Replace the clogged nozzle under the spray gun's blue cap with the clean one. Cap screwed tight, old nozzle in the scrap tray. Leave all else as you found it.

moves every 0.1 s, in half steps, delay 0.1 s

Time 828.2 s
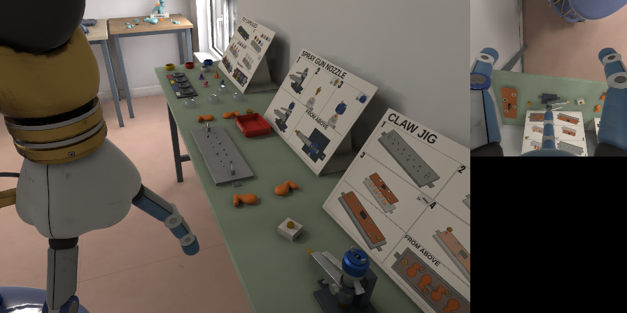C534 R471567302501600500508500600142t500418647i571541647m429541647e403546320

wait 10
R500496500
R500486500e500486500
R500474500e498472500
R500462500e500462500
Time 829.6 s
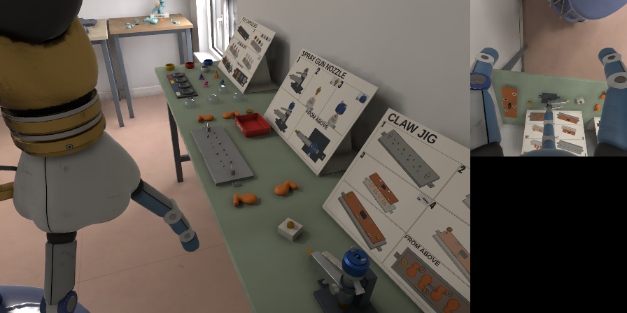C534 R471565302501600500508500600142t500418647i571541647m429541647e403545320

R500452500e506460499
R500450500e506460499
R500454500e502460500
R500460500e500458500
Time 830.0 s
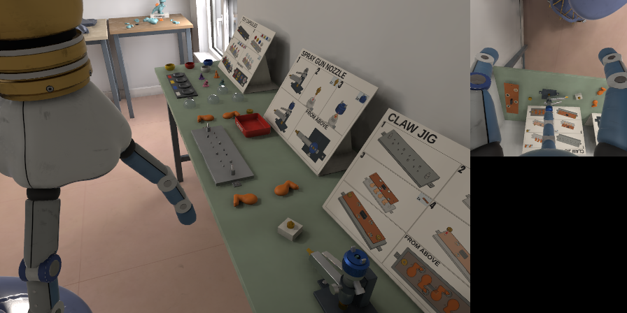C534 R471555302501600500508500600142t500418647i571541647m429541647e404536320

R500460500e500458500
R500460498e500460500
R500460498e500460500
R500460500e500458500
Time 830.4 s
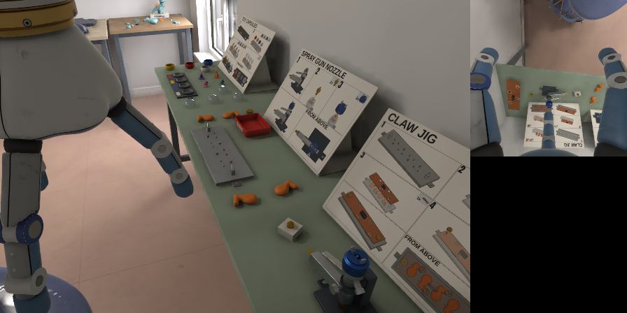C534 R471546302501600500508500600142t500418647i571541647m429541647e404527320

R500458502e500458500
R500458500e500458500
R500458500e500458500
R500458500e500458500
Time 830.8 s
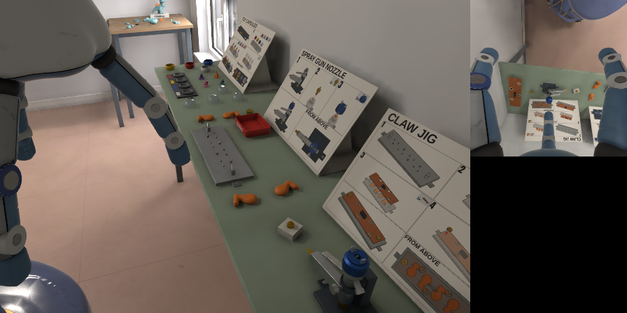C534 R471536302501600500508500600142t500418647i571541647m429541647e404518320

R500464500e496458501
R500474500e490458500
R500486500e492476500
hold
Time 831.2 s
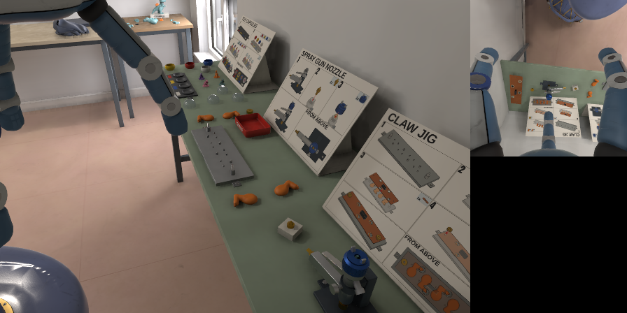C534 R471530302500600500508500600142t500418647i571541647m429541647e403509320

hold
hold
hold
B500501500
B502506500
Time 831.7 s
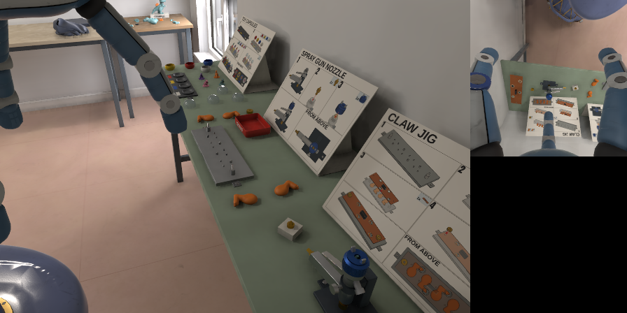C534 R471530302501600500508500600142t500418647i571541647m429541647e403508320

B506515500
B510524500
B513532500
B515540500
